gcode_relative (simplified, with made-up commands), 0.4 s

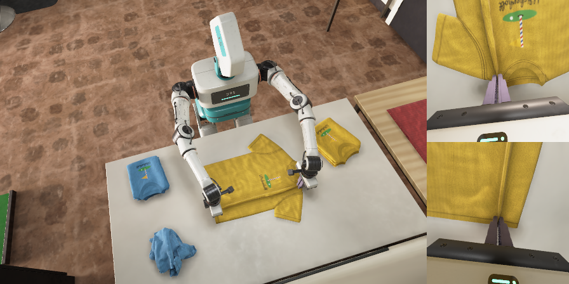R 648 -229 15, 1 0 -100, 100 1 1, 5. L 643 212 15, 0 -1 -100, -100 -1 0, 4. Base. Camera 1015 -242 1344, -49 7 -87, 26 96 -7

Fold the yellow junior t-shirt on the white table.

T1 G91 G1 X0.5 Y-0.2 Z1.5 A0.0 B0.0 C0.0 S3.1
T2 G91 G1 X0.4 Y0.3 Z0.5 A0.2 B-0.3 C0.0 S5.6
